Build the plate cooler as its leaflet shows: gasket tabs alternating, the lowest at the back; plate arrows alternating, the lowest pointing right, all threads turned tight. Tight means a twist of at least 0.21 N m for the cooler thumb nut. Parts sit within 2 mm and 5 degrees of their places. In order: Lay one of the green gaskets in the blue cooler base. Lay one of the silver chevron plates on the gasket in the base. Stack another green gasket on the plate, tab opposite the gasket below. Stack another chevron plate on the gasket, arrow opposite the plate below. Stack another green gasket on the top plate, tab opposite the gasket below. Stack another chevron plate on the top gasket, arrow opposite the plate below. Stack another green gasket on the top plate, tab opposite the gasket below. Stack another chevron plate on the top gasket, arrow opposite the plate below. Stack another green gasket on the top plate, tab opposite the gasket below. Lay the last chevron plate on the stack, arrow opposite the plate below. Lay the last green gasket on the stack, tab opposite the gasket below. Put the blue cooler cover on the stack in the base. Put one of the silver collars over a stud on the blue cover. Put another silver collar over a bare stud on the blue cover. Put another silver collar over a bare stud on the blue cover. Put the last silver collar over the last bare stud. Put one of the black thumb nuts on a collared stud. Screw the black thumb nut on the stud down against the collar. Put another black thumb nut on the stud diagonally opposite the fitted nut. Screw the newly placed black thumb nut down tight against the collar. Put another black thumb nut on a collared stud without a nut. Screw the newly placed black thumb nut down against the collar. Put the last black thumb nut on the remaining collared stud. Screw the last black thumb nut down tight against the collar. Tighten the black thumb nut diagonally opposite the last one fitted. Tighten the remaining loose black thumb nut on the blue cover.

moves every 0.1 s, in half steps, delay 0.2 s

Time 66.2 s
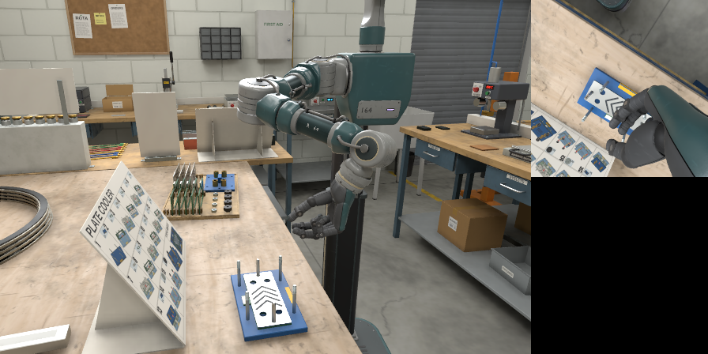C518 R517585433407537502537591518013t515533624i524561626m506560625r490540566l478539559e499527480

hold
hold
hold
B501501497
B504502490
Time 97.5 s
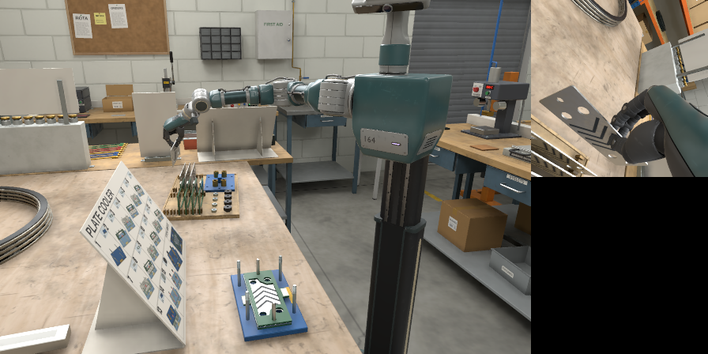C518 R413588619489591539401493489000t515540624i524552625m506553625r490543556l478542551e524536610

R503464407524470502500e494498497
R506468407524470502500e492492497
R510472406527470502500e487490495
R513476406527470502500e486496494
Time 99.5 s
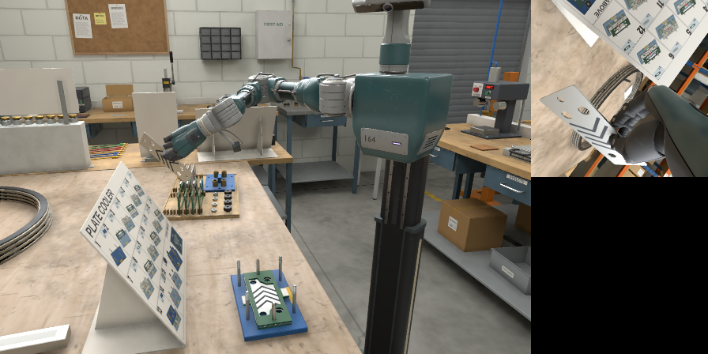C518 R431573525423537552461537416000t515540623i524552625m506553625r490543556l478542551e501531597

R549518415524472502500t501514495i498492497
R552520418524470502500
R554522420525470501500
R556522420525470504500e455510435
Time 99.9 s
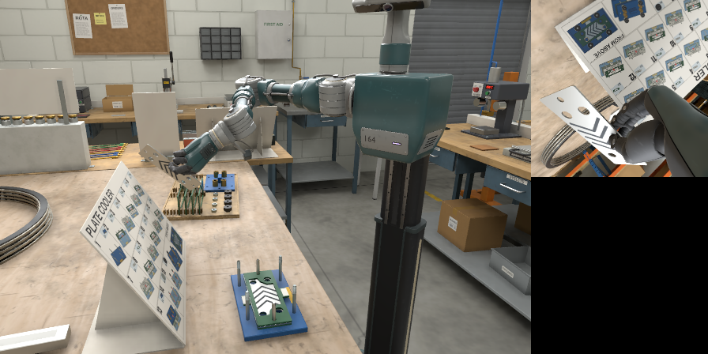C518 R440577507413527541477552418000t515540624i524552625m506553625r490543556l478542551e491532586

R556522420525470504500e457506428
R556522423525470504500
R559526426524470502500
R562528428524470502500
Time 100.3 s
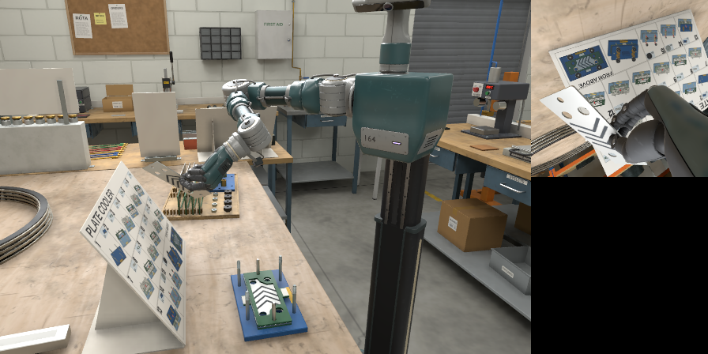C518 R450581489405519525494566425000t515540624i524552625m506553625r490543556l478542551e481535572

R565528429524470502500
R563526430525470504500e479516413
R563526430525472504500e482514410
R565526431525470504500e489514409
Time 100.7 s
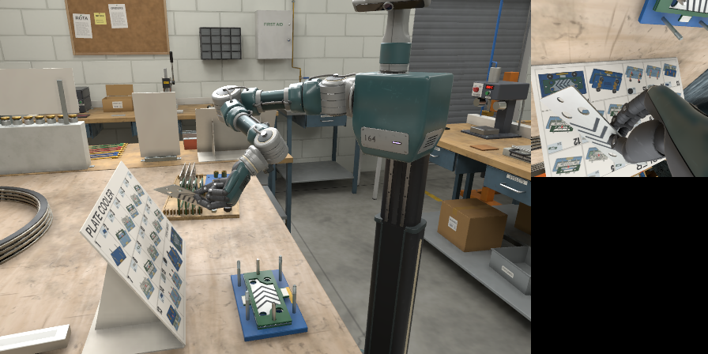C518 R462587474401514507507578438000t515540624i524552625m506553625r490543556l478542551e475539555

R567528434525470501500e493512413
R569528439525470501500e499510414
R568526441524470502500
R570526443524470502500
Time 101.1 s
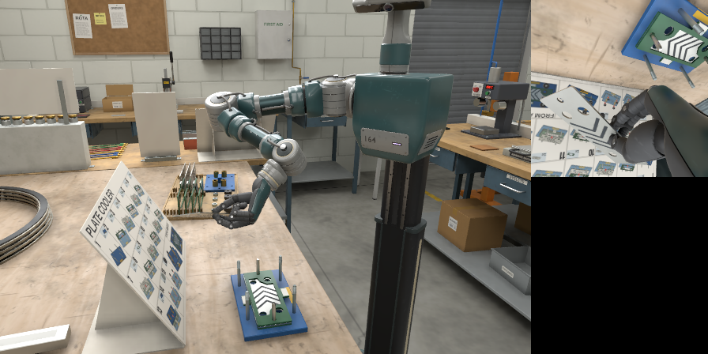C518 R475593459402513488517589457000t515540624i524552625m506553625r490543556l478542551e472542536

R571528444524470502500
R573526446525470504500
R572526449525470504500
R572526451524470502500
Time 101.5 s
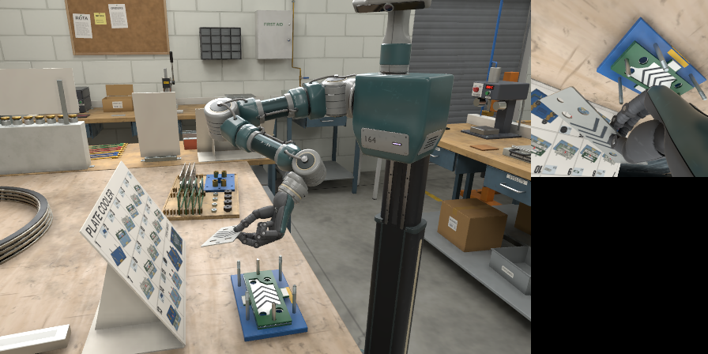C518 R491600445407515467522595480000t515540624i524552625m506553625r490543556l478542551e475545513

R571524456524472502500
R568524458524472502500
R555524468518478502500e524502447
R533524483511486500500
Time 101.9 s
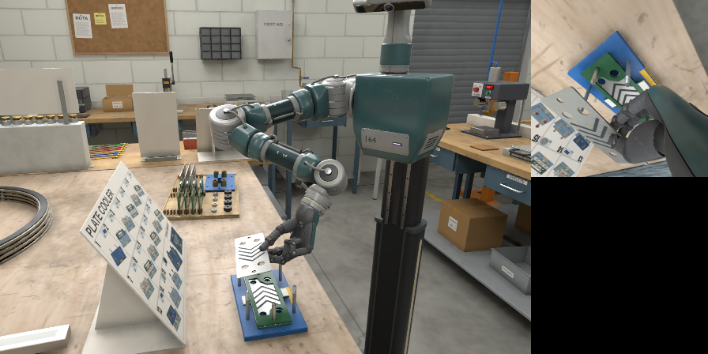C518 R504604436414520454522597500000t515540624i524552625m506553625r490543556l478542551e479547501

R516524493
R506526500
R503520500
hold
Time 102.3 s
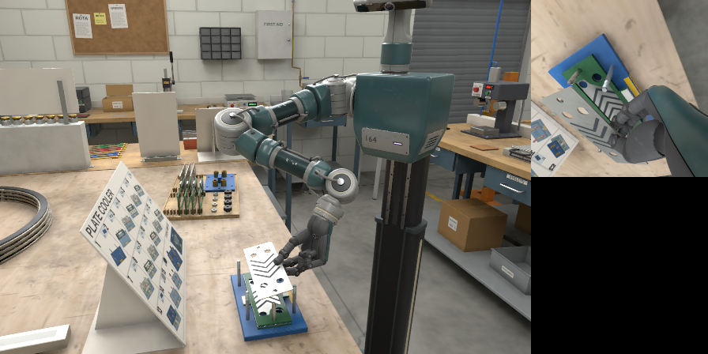C518 R510610432418523448522597509000t515540624i524552625m506553625r490543556l478542551e483548493

hold
hold
hold
hold
R503498503
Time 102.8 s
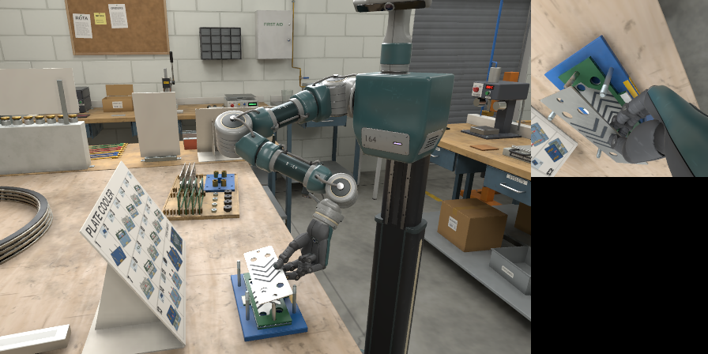C518 R510612432418523448522597509000t515540624i524552625m506553625r490543556l478542551e483550493

hold
hold
R503500500
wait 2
R501506501499500501500
R501512501
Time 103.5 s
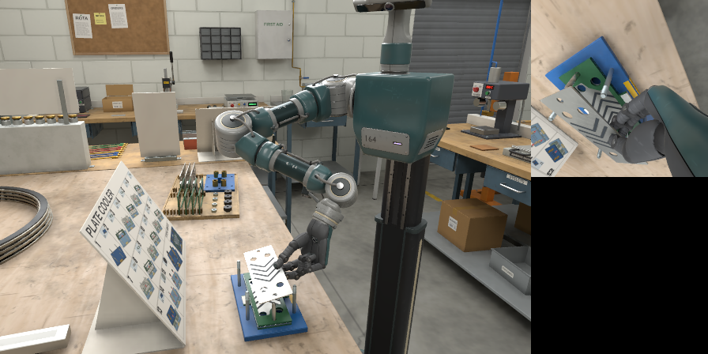C518 R509612432418523448522597509000t515540624i524552625m506553625r490543556l478542551e483550494

R501516501497502500500
R501514501
R501512501
R503508500499500501500
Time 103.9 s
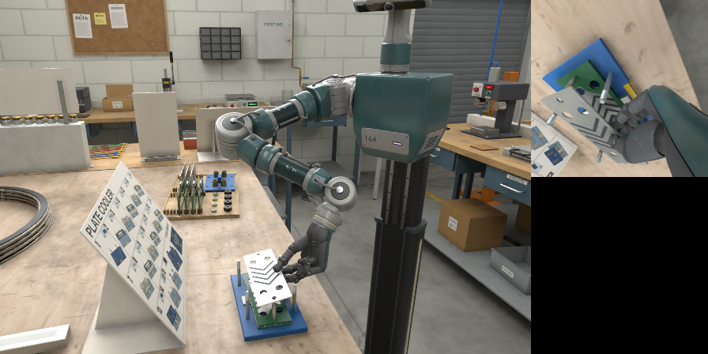C518 R509614432417522448522597507000t515540624i524552625m506553625r490543556l478542551e483551494

R503508500
R503508500
R503508500
R503508500
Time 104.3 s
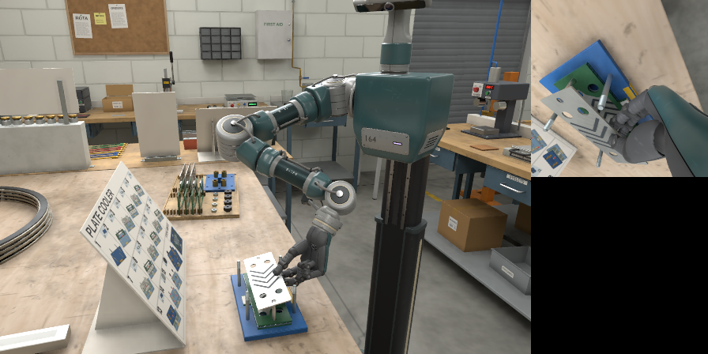C518 R509617433417522448522597506000t515540624i524552625m506553625r490543556l478542551e484553494

R503512500
R503514500
hold
hold
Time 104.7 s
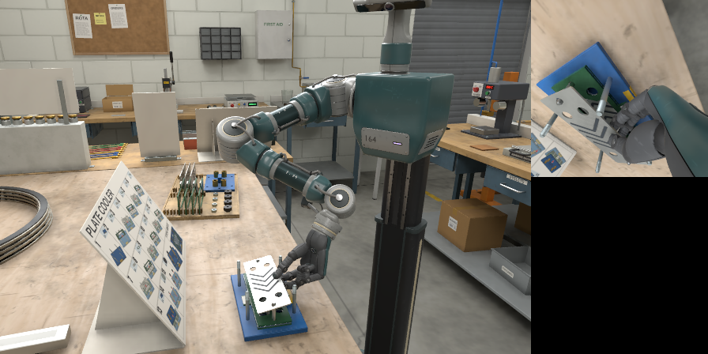C518 R509619433417522448522597506000t515540624i524552625m506553625r490543556l478542551e484554494

R503500500
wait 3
R503496500t500507497i499496498m500497498
R506496500t499500500i500499500m500499500
R513496502t500499500i500501500m500501500
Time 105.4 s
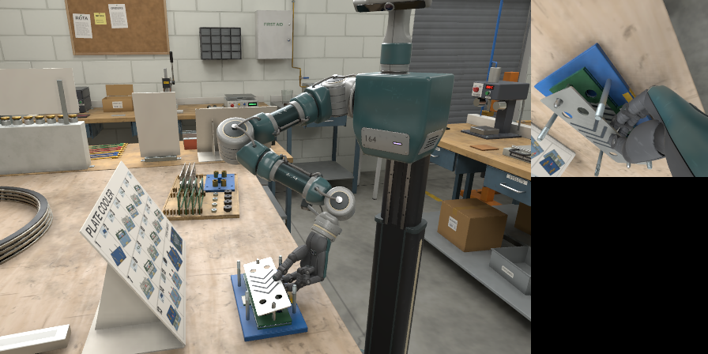C518 R509620433417522448522597506000t515540624i524552625m506553625r490543556l478542551e484555494

R524496505t500499500i500502500m500502500
R537492507t500499500i500502500m500503500
R541482508t500498500i500503500m500503500
R531454507t500496500i500506500m500505500r500498504l501498502
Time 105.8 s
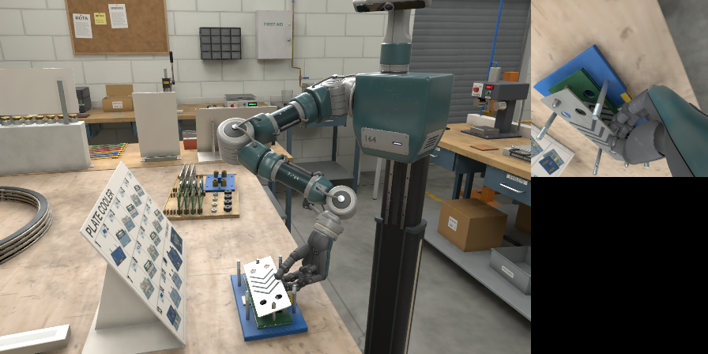C518 R511619433417522448522597506001t515538624i524554626m506554625r490543556l478542551e485555493

R518428505t500496500m500504500r500499503l500499503
R507424504499502499500m500503500r500498507l501498505
R498436504496504498500t501498500r500500504l500499503
R477448508490514495500m500501500r500500504
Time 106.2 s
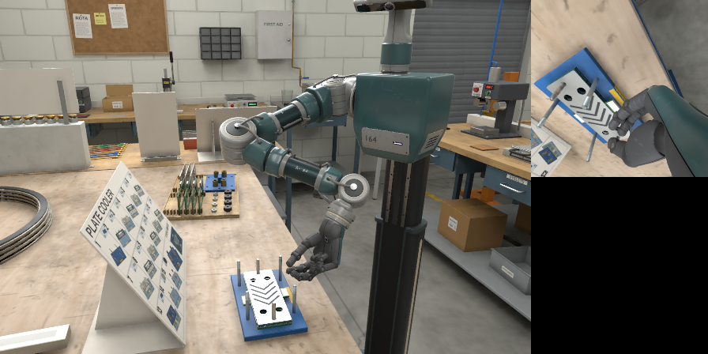C518 R517610434417522448522597506009t514535624i524560625m506559625r490542558l478541553e486553490

R459454511483522494500r500500502l500500502
R446456518479528492500r500500502
R443458521478528491500r500500502e470478558
R444462522476530489500l501500502
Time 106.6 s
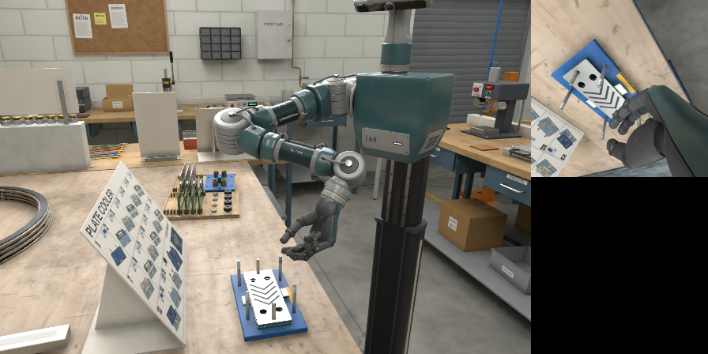C518 R512599436414522454525597498012t515533624i524561626m506561625r490541563l478540556e482548495

R444466522475530491500r500499501
R444470525475530491500r500499501
R444472528476528489500l500499501
R447476531476530489500
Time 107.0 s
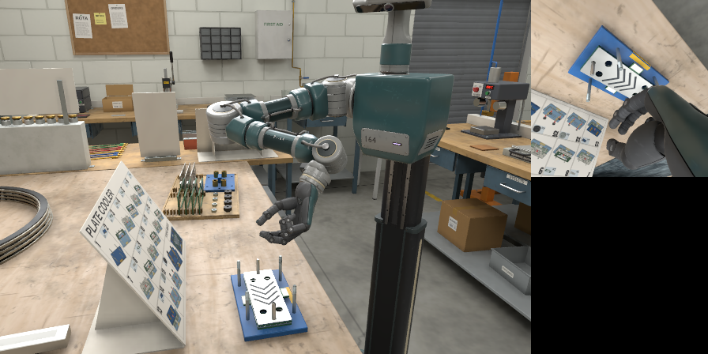C518 R500591441407522469530592475012t515533624i524561626m506561625r490541565l479540559e476544507

R447478531478530491500
R448482532478530491500
R448484535475528491500
R448486538475528491500
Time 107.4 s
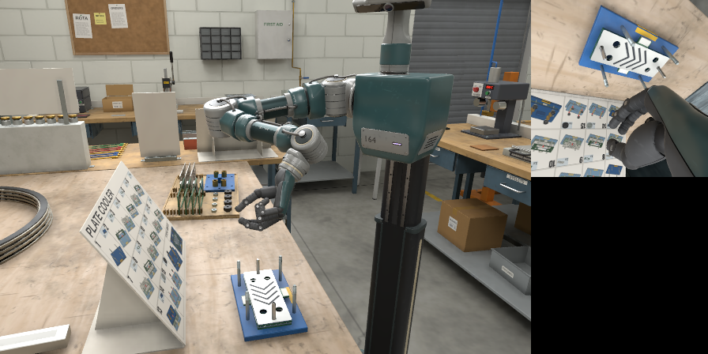C518 R488586448404525486529584454012t515533624i524561626m506561625r490540566l478539560e473543521

R448488538476530489500e499490572
R451490538476530489500e502488569
R452492539476530489500
R452496542478530491500
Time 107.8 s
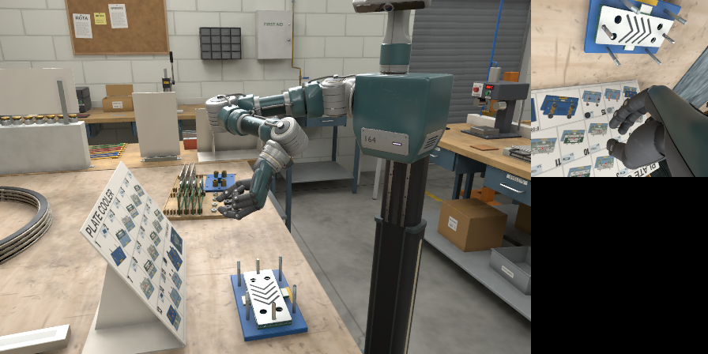C518 R476584456405531501523572435012t515533624i524561626m506561625r490540566l478539560e472543536

R452498545478530491500
R453500547476528489500
R456500547475528491500
R457502548476530489500
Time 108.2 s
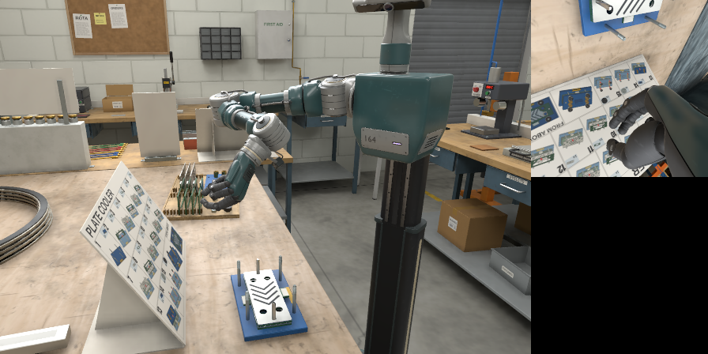C518 R466583466409540515512558420012t515533624i524561626m506561625r490540566l478539560e474541550

R459504550476530489500
R459506552476528489500
R460506554476528489500
R460508554476530489500
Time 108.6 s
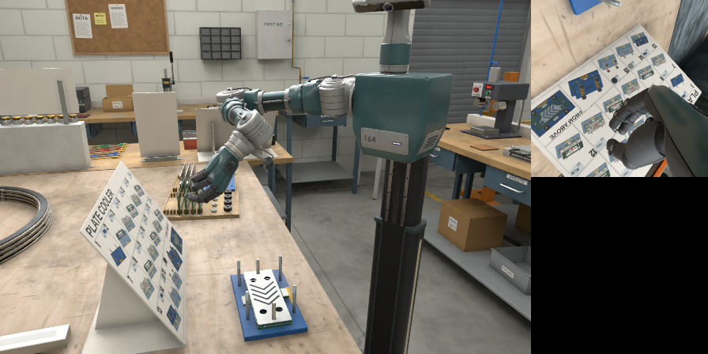C518 R456584476417550526498543410012t515533624i524561626m506561625r490540566l478539560e478540563

R463510554476530489500
R464510555476528489500
R464510558475528491500
R467512558475530491500
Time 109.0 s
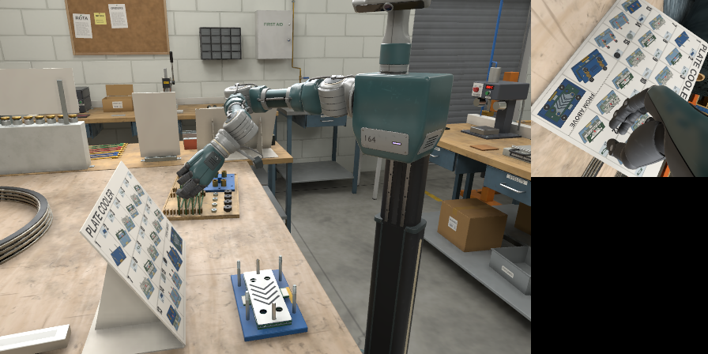C518 R448587488428561533481528406012t515533624i524561626m506561625r490540566l478539560e483538575

R468514560476530489500
R468514560476530489500
R470514561476528489500
R473514561476528489500
